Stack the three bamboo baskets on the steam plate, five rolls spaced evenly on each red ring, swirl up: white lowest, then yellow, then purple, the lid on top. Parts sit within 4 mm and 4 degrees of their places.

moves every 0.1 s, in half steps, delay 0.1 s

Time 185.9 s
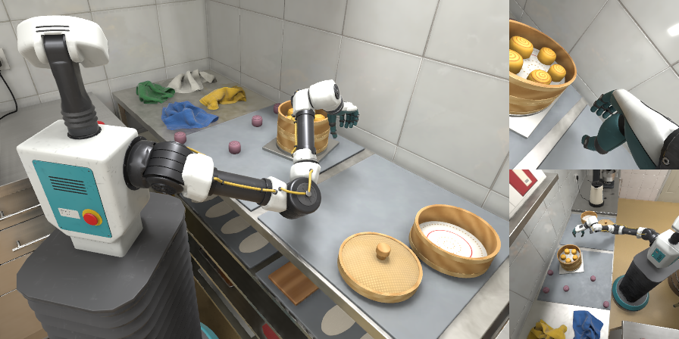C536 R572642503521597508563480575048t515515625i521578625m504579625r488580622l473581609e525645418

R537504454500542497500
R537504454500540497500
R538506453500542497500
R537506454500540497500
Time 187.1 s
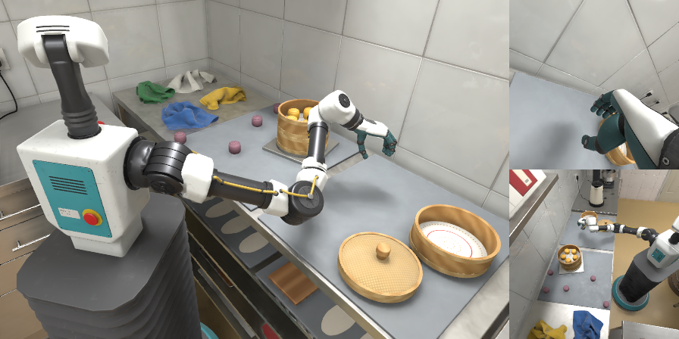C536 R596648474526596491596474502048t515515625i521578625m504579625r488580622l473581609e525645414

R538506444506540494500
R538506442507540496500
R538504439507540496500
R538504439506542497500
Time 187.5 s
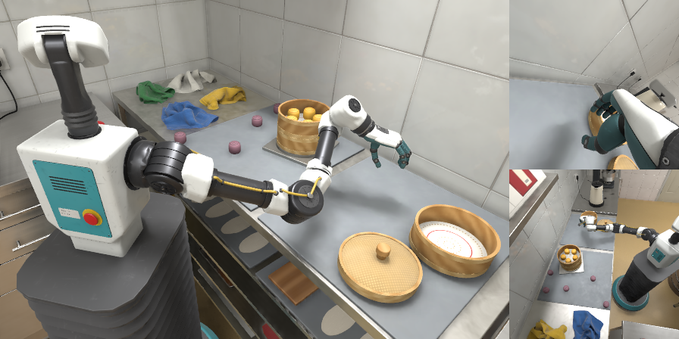C536 R604649463526596488593472475048t515515625i521578625m504579625r488580622l473581609e526644415

R537506440506540497500
R538510442507540499500
R538508442509540497500
R540510440509542497500
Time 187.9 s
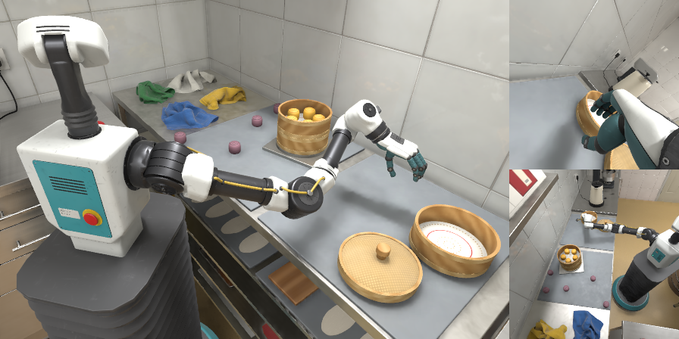C536 R612651451523596486582473450048t515515625i521578625m504579625r488580622l473581609e525643420

R541514436507538499500
R544520433506534500500
R536524442504522499500
R522526460501512499500
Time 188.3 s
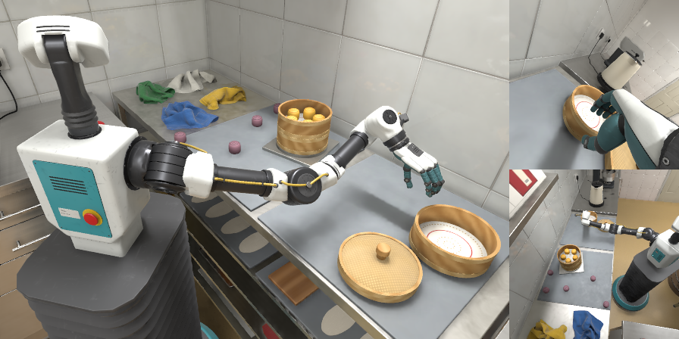C536 R621655439519597485567476430048t515515625i521578625m504579625r488580622l473581609e525639428

R509516478
R500506492
hold
hold
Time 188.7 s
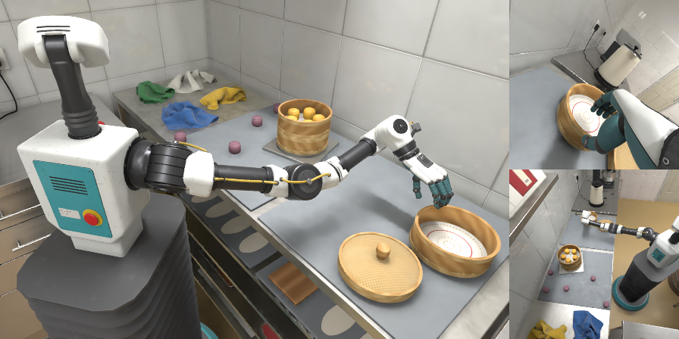C536 R623659435519597485565476428048t515515625i521578625m504579625r488580622l473581609e525638427

hold
R494496497501500499500
hold
hold
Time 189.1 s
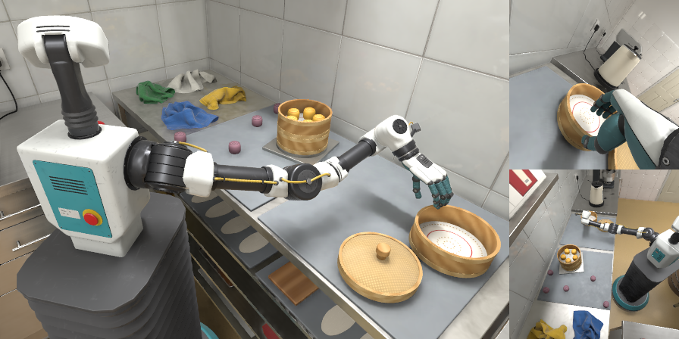C536 R623659436520597485565476428048t515515625i521578625m504579625r488580622l473581609e525639427

hold
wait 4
R493508498t500505500i500495500m500495500r500495500l500496500
R493524498
R493542498t500505500i500495500r500494500l500496500
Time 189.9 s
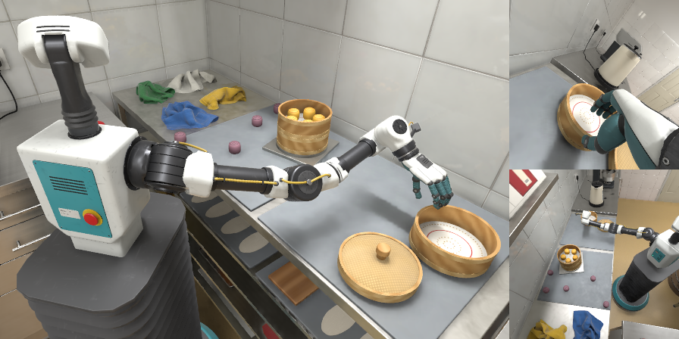C536 R623660436520597485565476428044t515517625i521575625m504576625r488577622l473579609e525640426

R494552500t500505500i500495500m500496500r500494500l500496500
R494554500t500504500i500495500m500496500r500494500l500496500
R494548500t500505500i500495500m500496500r500494500l500496500
R494536497t500505500i500495500m500496500r500494500l500496500
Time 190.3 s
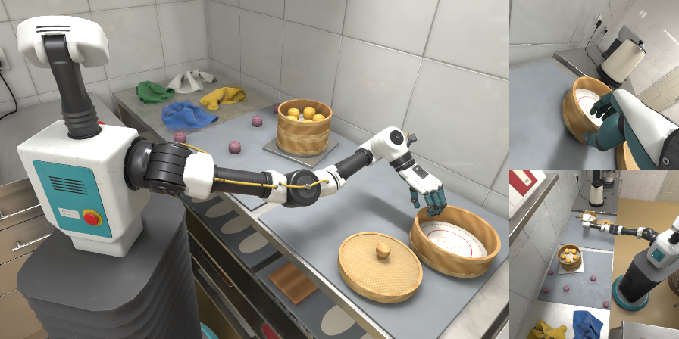C536 R623670436520597485565476428032t515523625i521569625m504571625r488570622l473574609e524644425

R494522497t500505500i500495500m500496500r500494500l500496500
Rt500505500i500495500m500496500r500494500l500495500
Rt500505500i500495500m500496500r500494500l500495500
Rt500505500i500495500m500496501r500494499l500495500
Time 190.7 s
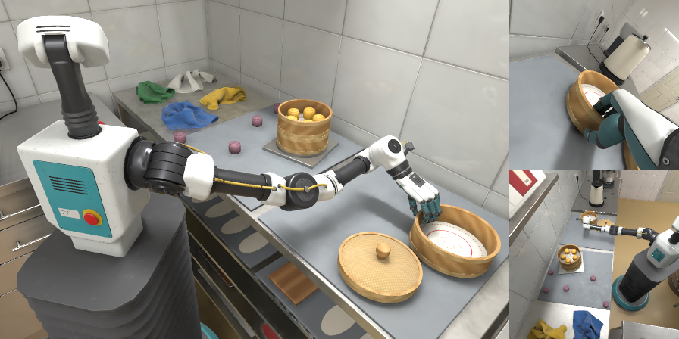C536 R623675436520597485565476428022t515528625i521564626m504567625r488563622l473569609e524645425

Rt500505500i500494500m500496501r500494499l500495500
Rt500505500i500494500m500495500r500494500l500495500
Rt500505500i500494500m500494500l500494500
Rt500506500i500500499m500494500r500495500l500494500
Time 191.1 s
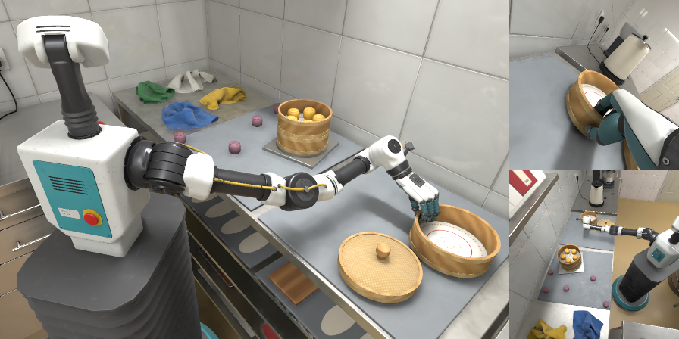C536 R623675436520597485565476428009t515535625i521557626m504561626r488555622l472562609e524645425

Rt500501499i500501499m500494499l500494500
Rm500494499l500494500
Rt500509497i499496499m500498499l500498500
Rt502524491i499488496m500496498r500497499l501498499
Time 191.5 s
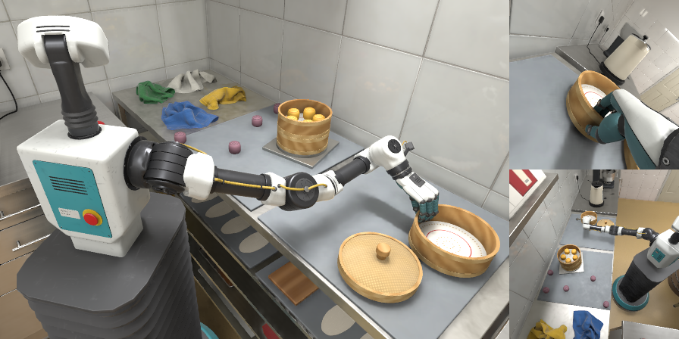C536 R623675436520597485565476428005t515535625i521557625m504553625r488552622l472555610e524645425

Rt504537483i499482492m501494496r501495498l501497499
R494496497t505538480i499479490m501492495r501494497
R494494497i498478490r501494497
R494488497t503536480i498477489
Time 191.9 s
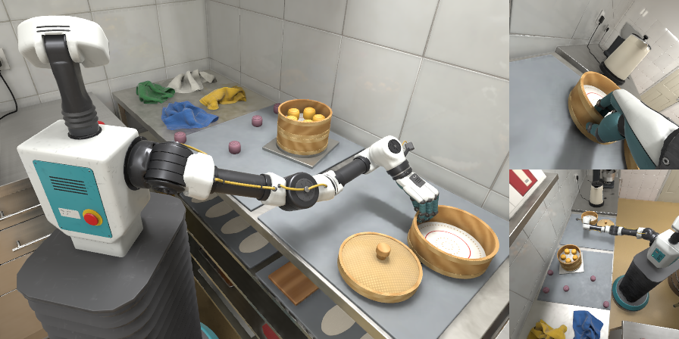C536 R623675436520597486565476428000t517540624i522557625m505552624r488551622l473554609e524645425

R494480497
R494472497t502535481
R494464497
R493450498
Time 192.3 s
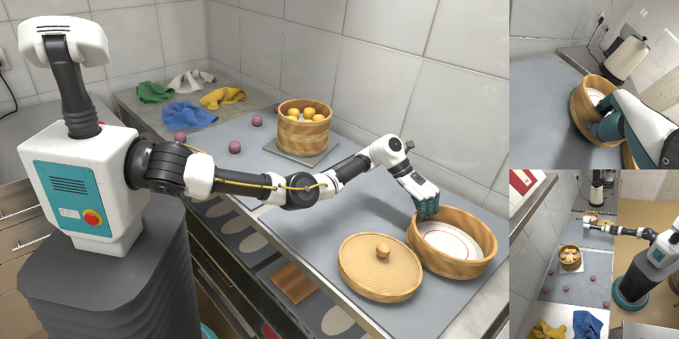C536 R623672436520597486565476428000t517540624i520558626m505552624r488549621l473552609e524644425

R493438498
R494428497
R494426497
R494432497
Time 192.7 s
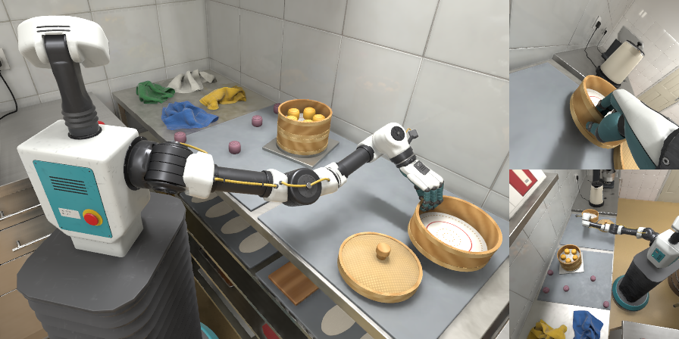C536 R623661436520597486565476428000t517540624i520558626m505552624r488549621l473552609e526639426

R493442498t501535481i500475488l499499500
R496458498
R496470498
R494482497
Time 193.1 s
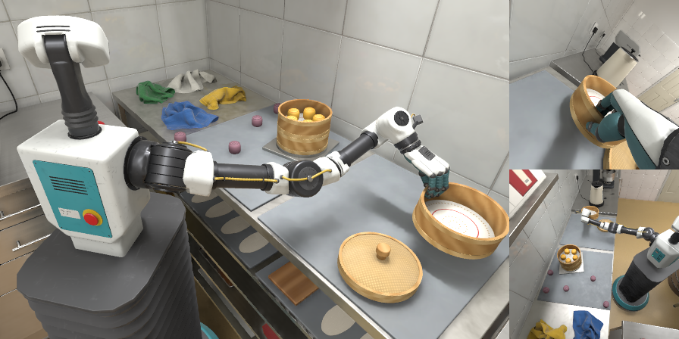C536 R623651436520597486565476428000t517540624i520558626m505552624r488549621l472552609e526635429

R493490498
R493496498499500499500
hold
hold
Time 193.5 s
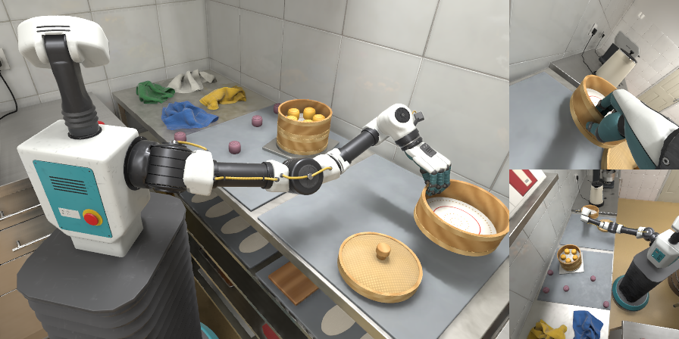C536 R623650436520597486565476428000t517540624i520558626m505552624r488549621l472552609e526635429

Rt500534481r501496498 B500500505
B500500518
B500500536
B500499552
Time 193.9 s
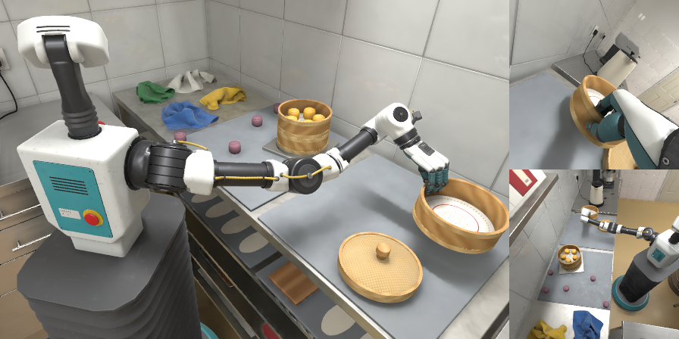C536 R623650440520597486566476429000t517540624i520558626m505552624r488549621l472552609e526635432

B500499562
B500499564
B501499558
R494494494 B501499546
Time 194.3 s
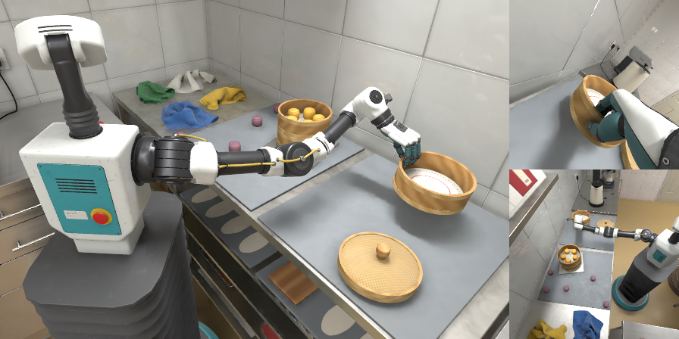C536 R614650480522597490578476442000t517540624i520558626m505552624r488549621l472552609e520635456

Rt499534481m500493496r500497499l501499500 B500500528
hold
hold
hold
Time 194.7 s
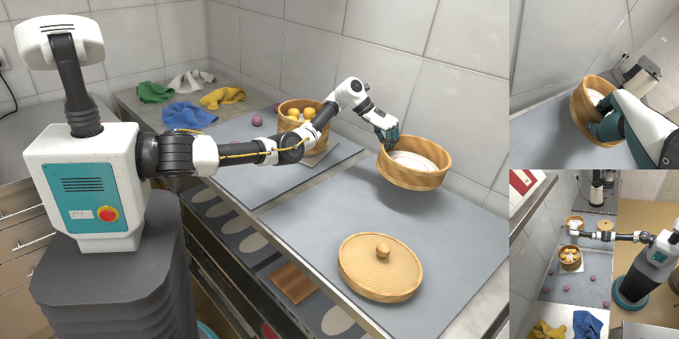C536 R609650495523597491582476448000t517540624i520558626m504552624r487550621l472552610e518635462

hold
hold
hold
hold
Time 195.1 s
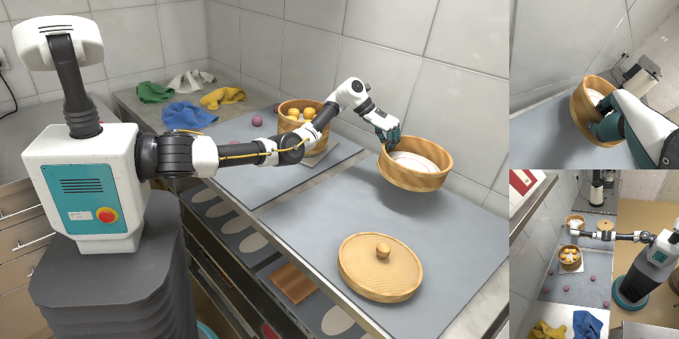C536 R610650494523597491582476448000t517540624i520558626m504552624r487550621l472552610e518635462

Rt498534481i499474487m500494497
hold
hold
R494486497i498475488
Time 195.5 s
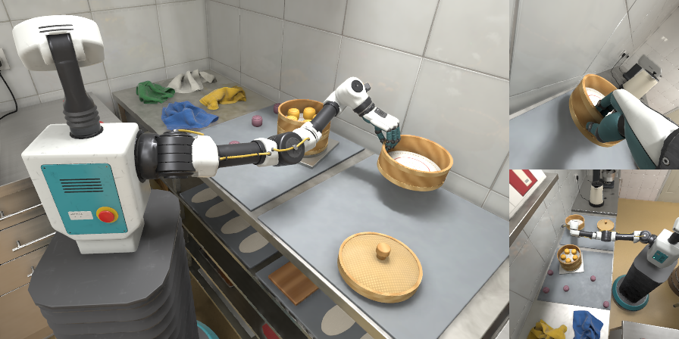C536 R609650494523597491582476448000t517540624i522557626m504552624r487550622l472553610e518635462

R493474498
R486460502500498500500
R477452511499496499500
R466450519499494499500
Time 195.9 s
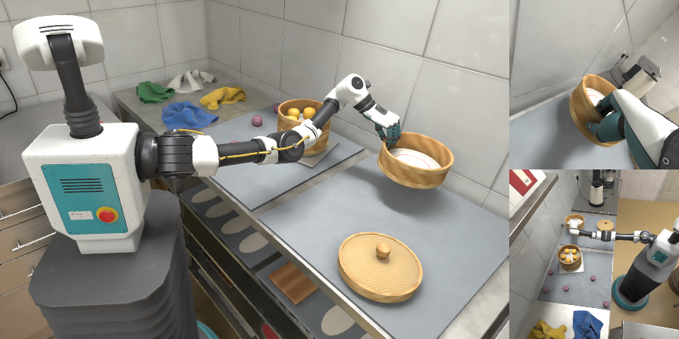C536 R608646495523597492582476448000t516540624i520558626m504553624r487550622l472553610e517633464

R455452528499492499500
R442454538499490499500
R431456546499488499500t497534482i499474487
R421460556499488499500
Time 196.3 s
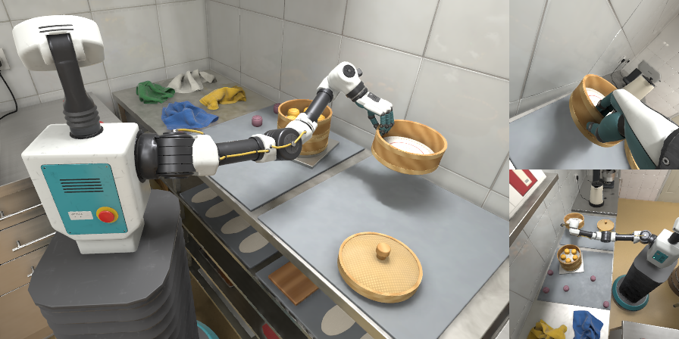C536 R600637502524597492585475453000t516540624i520558626m504553624r487550622l472553610e515634467

R413462563500486497500
R409466567499484499500
R406468567499484499500
R408470568499484499500
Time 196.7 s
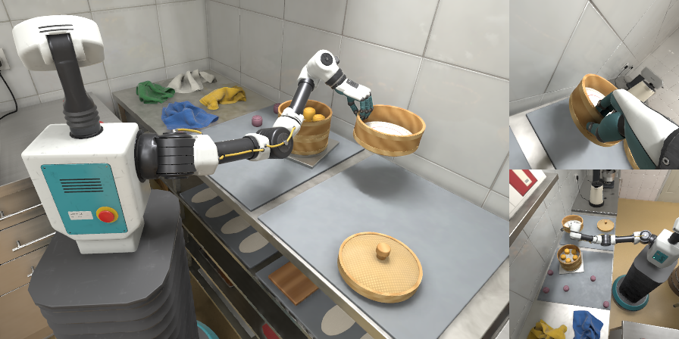C536 R586631513526596494588474461000t516540624i521558626m504553624r487550622l472553610e509636473

R405470571497484497500
R406470570497484497500
R405470568499484499500
R406470567500484497500
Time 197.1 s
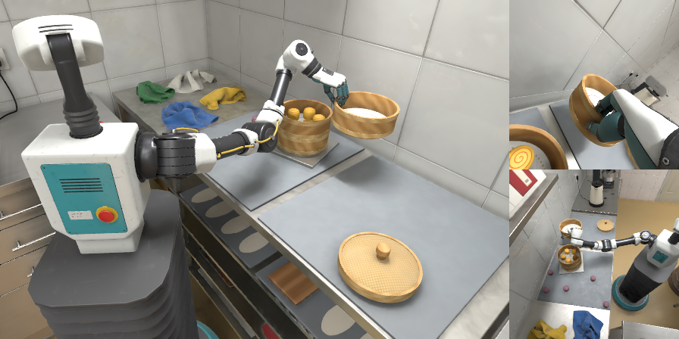C536 R566626529528596496592472472000t516540624i521558626m504553624r487550622l472553610e495636486

R406472570500484497500
R406472570499484499500
R408474568499484499500
R412478564499484499500
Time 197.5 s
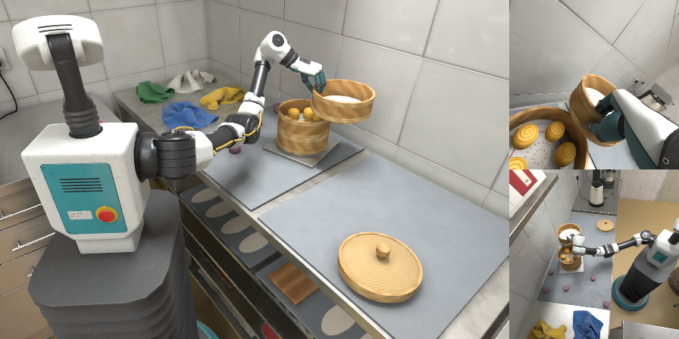C536 R548621543529596499594472482000t516540624i521558626m504553624r487550622l472553610e482633495

R419486560500486497500
R426492553500488497500t496534482m500495498l500498499
R434498546500488497500
R445508538499490499500
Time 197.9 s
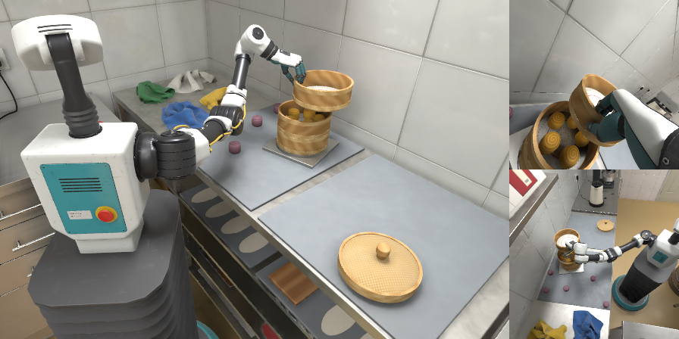C536 R533619555530595501595470491000t516540624i521558626m504553624r487550622l472553610e471630499

R454516533500492500500
R465524522
R476532515500496500500
R484534507
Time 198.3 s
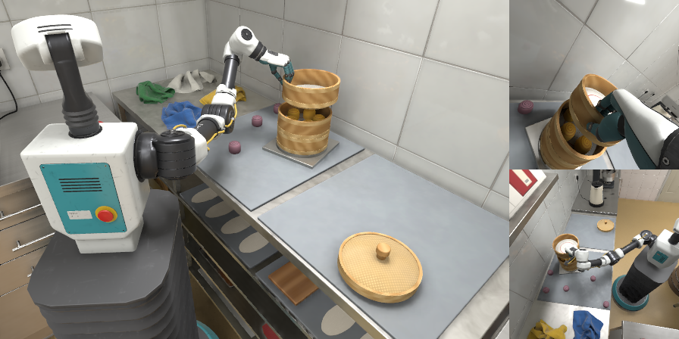C536 R525623562530595502595470495000t516540624i521558626m503552624r487550622l471553610e466632500

R491528503
R496516498
hold
hold
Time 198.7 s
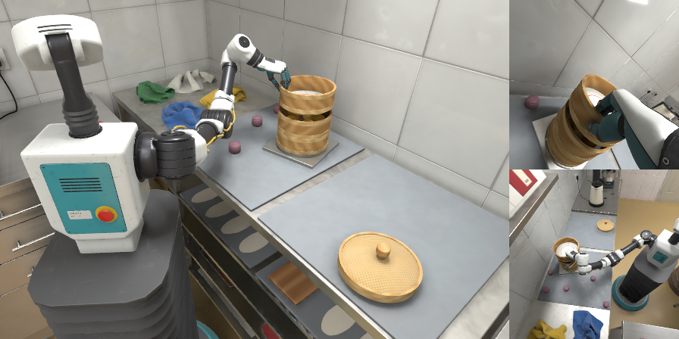C536 R524629563530595502595471496000t516540624i521558626m503552624r487550622l471553610e466635499

hold
hold
hold
R500496497
hold
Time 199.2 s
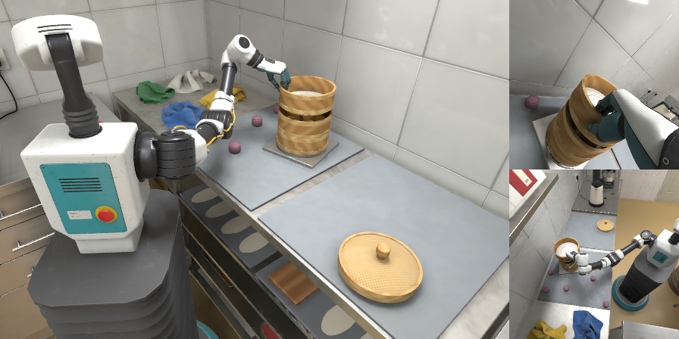C536 R524629563530595502595470496000t516540624i521558626m503552624r487550622l471553610e466635499

hold
hold
R496504493501500499500
R493512490
R495516491
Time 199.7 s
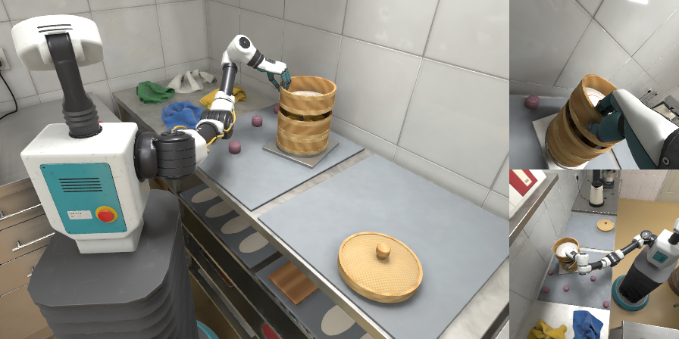C536 R524629563530595503595470496000t515540624i521558626m503552624r487550622l471553610e466636499

R496510493
R497510494500500500500
R496510496
R497508497
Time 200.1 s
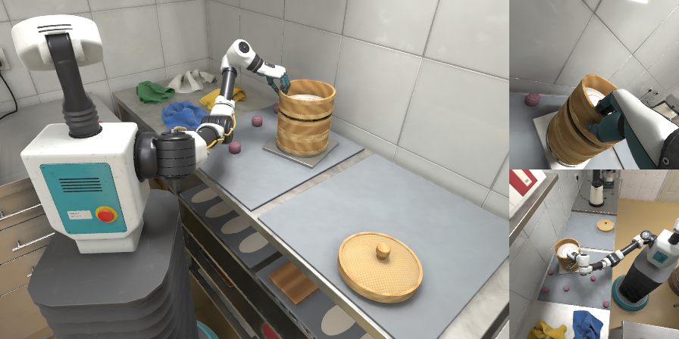C536 R524633562530596503596471496000t516540624i521558626m503552624r487550622l471553610e467640498

R497506497
R497502497t495533482i498473486l501498499
hold
hold
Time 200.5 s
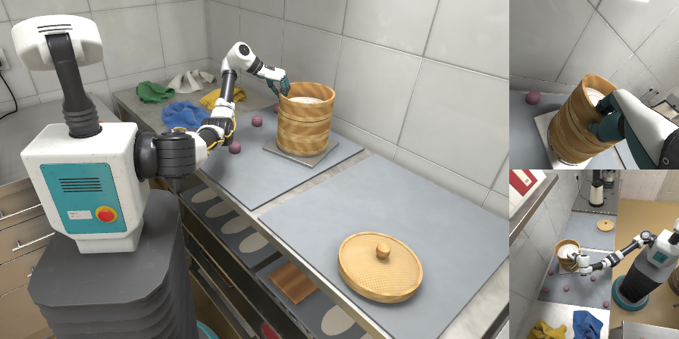C536 R524635562529596503596471496000t515540624i521557626m503552624r487550622l472553609e467641497

hold
R497496497t496526488i498480491m501497499r501497499
Rt498509497i499493498m500499500r500499500l500499500
Rt500499500i500501500m500501500r500501500l500501500
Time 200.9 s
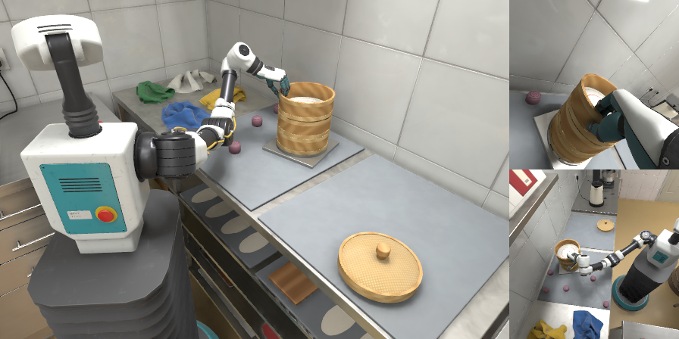C536 R524635562529596503596471496001t516539624i521558626m504553625r487551622l472554610e467641497

Rt500497500i501503500m499503500r500503500l500503500
Rt499495500i501505500m500505500r500503499l499504500
Rt499489499i500510499m500512500r500511499l500513500
Ri500508499l500510500
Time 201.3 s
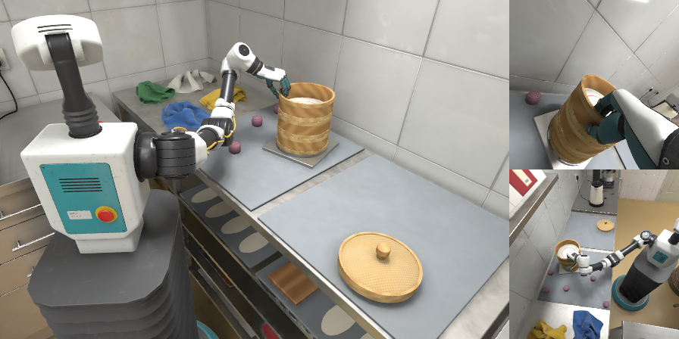C536 R524635562530595503595470496013t515533624i522564626m503559625r487555621l471560610e467641497

Rt500494500i499503499r500509500
Rm501503500r500507501l501504500
Ri500498500
hold
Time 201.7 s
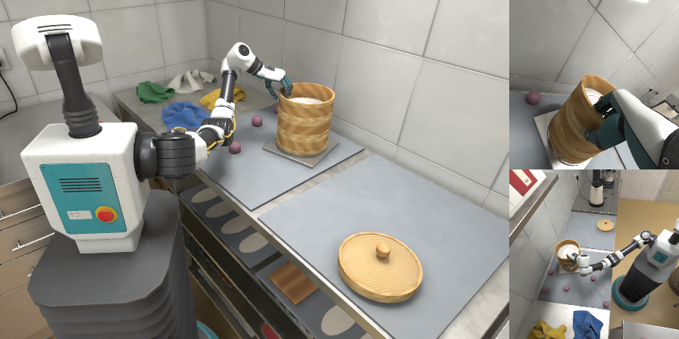C536 R524635562530595503595470496025t515527624i521567625m504566625r487567622l473568610e467641497

R497492497
R497486497
R497472497
R497458497
R497436497
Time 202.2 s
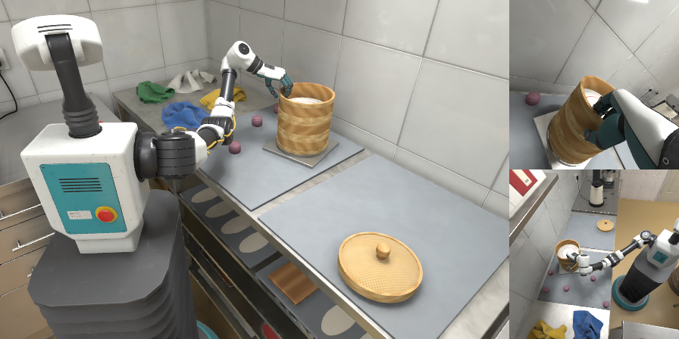C536 R524632562530595503595470496024t515527624i521566625m504567625r487567622l473569610e466638498

R497422497
R499424496
R499442496
R497464497
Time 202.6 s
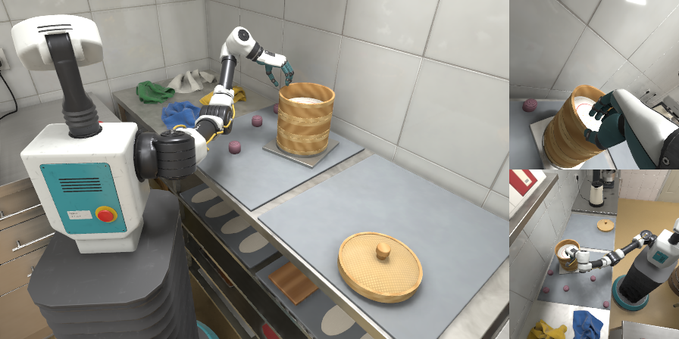C536 R524621562530595503595470496024t515527624i521566625m504567625r487567622l473569610e466630500

R499482499
hold
hold
hold
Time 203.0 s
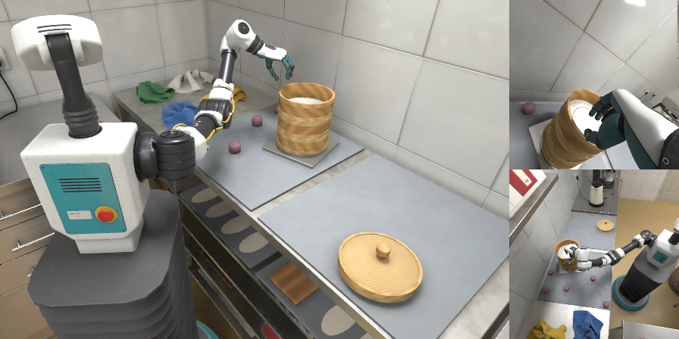C536 R524616562530595503595470496024t515527624i521566625m504567625r487567622l473569610e466626501

hold
Rt500496501i500506502m500502501r500499499
Rt499484502i501517503m500512502r501488493l501495498
Rt499471501i502531501m501526503r502477476l505479488
Rt500468498i502531498m502530501r502475457l507470468
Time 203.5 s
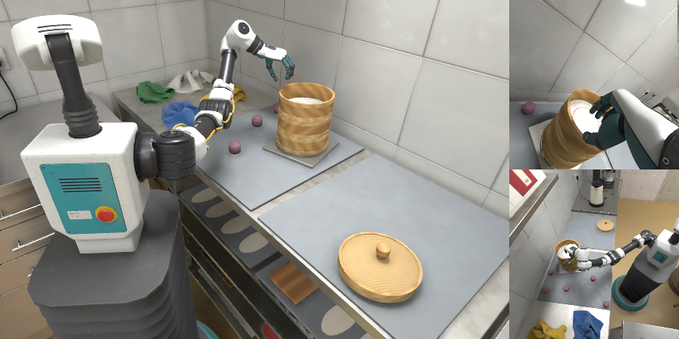C536 R524616562530595503595470496055t514512627i522585628m504579627r488553612l475560606e466626501

Rt501476496i501521496m502527498r502488458l504478459
Rr501497471l501492465
Rl500501483
Rl500501494
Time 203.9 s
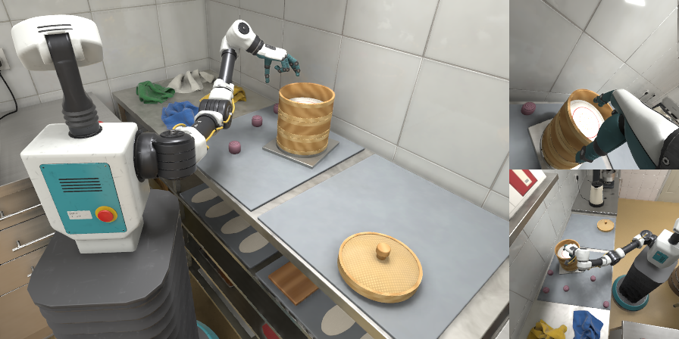C536 R524616562530595503595470496096t515488623i523605625m506606626r490540568l479538562e466626501

Rr500500498l500501498
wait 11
R494496494t500502501i500499501m500499500
R483502491t500518502i500488501m500488500
R466510485500496500500i500487501
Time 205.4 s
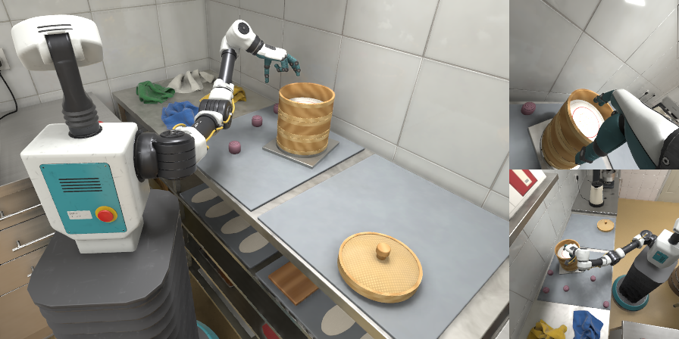C536 R524617562530595503595470496096t515489623i523604625m506605625r490540566l478539560e466626501

R443520477496490498500i500488500m500489500
R420532468493482498500t499508500i500489500m500488500
R405540461489476497500t499505500i500496500m500490500
R399546458487474498500i500496500m500495500
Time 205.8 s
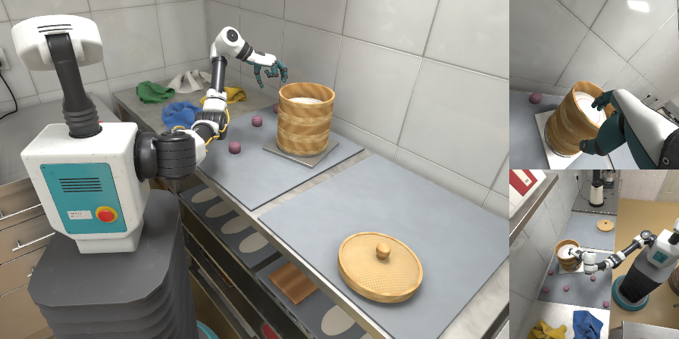C536 R512622557530595503595470505065t515508625i523587626m506588626r490540566l478539560e461636500

R403550459486474500500t500502500i500499500
R410556464486476500500t501512499i500494500m500496499r500500498l501500498
R419564467484476501500t501503500i500498500m500497500r499500500l500500499
R427570470486478502500t501512499i500492500m500492499r500500498l500500498
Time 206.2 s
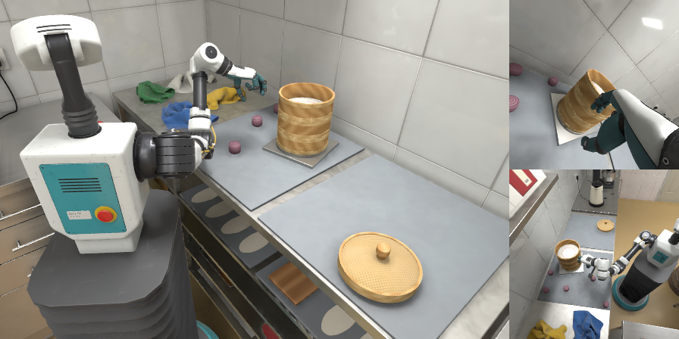C536 R492634549531595499592470526051t515516624i523582626m506583625r490540565l479539559e448656493

R438574473484478504500t500493500i500501500m500501500r500500501l500500501
R447578476486480505500
R457584480484480507500
R465588483486482508500
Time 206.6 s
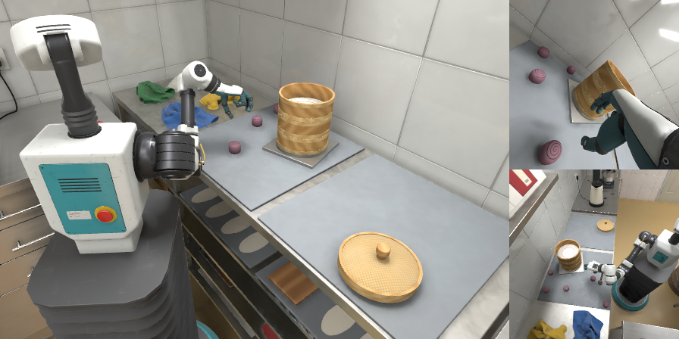C536 R482648545529596495588476540056t515511625i523582626m506583625r490540566l479539560e441664486

R476592487486482508500t500499500
R483592491486482508500
R492576494489488505500
R494558497494494503500
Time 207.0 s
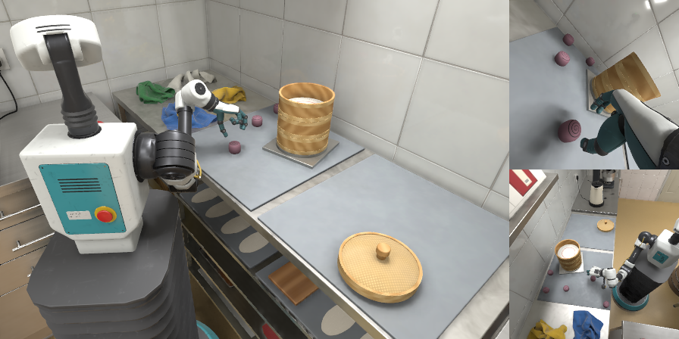C536 R478668543525596488583485553059t515510624i523583626m506583625r490540566l479539560e439676476

R497532497499498501500
hold
R499498499
hold
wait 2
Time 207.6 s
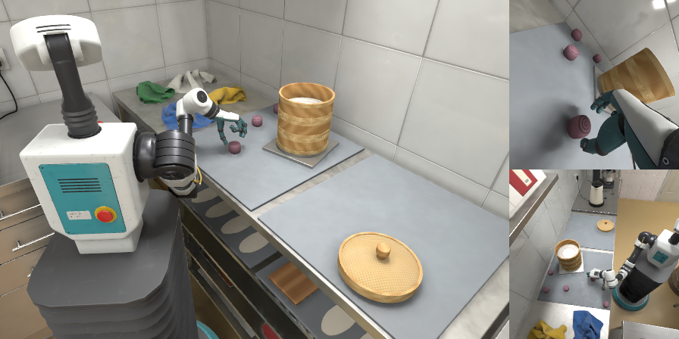C536 R478672543524596487583486554059t515509624i523583626m506583625r490540566l479539560e439678474

R497508497
R499522496
R499536496
R500538497
R500534497
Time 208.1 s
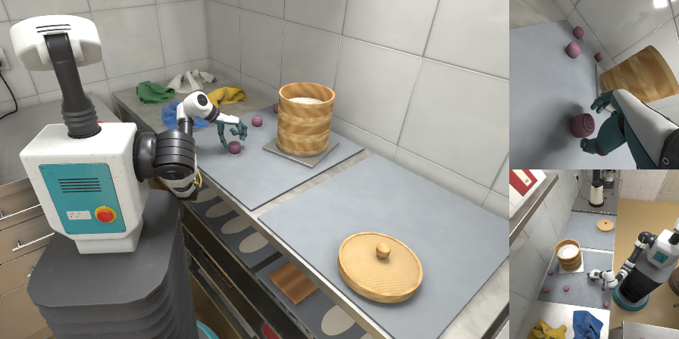C536 R478678543524596487583486554059t515509624i523583626m506583625r490540566l479539560e439680471

R499522499
R499510499
hold
hold
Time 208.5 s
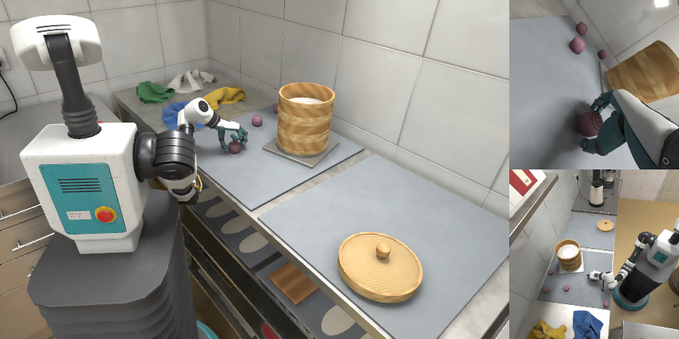C536 R478682543524596487583486554059t515509624i523583626m506583625r490540566l479539560e440681469

hold
R497498497t500505500i500495500m500495500
hold
R497500497t500505500m500495500
R499498499t500504500i500495500m500495500
